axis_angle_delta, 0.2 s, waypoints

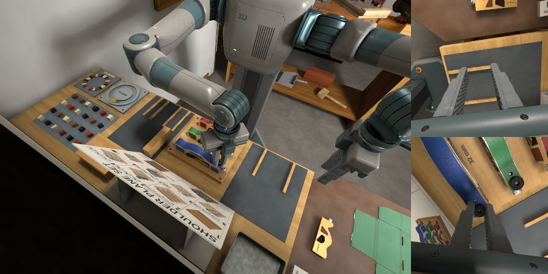R 577 114 84, 0 0 -100, -75 67 0, 19. L 492 407 169, 0 0 -100, 100 -2 0, 40. Base. Camera 870 211 649, -51 -28 -81, -51 86 3

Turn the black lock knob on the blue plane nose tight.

right position: 0.0 0.1 0.0; rotation: 0.00 0.00 -1.00 35.5; gripper: 0.0
left position: 0.0 0.0 0.0; rotation: 0.99 0.11 -0.10 0.1
base: 0.0 0.0 0.0
